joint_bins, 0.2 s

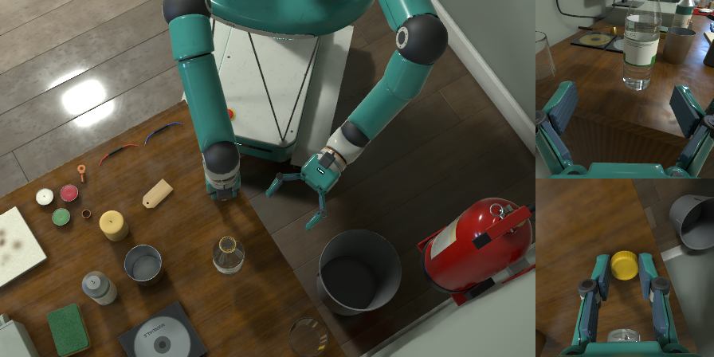R joints -19 78 48 -21 62 9, 614 21 18, 0 0 -100, -36 93 0, 31. L joints 19 59 107 133 66 -8, 651 169 101, 88 -46 -9, -47 -88 0, 96. Torso joints 516. Camera 1059 163 1531, -31 -3 -95, -23 97 4

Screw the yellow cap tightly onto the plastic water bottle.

126 119 132 129 134 119 1 126 129 126 130 127 128 255 128
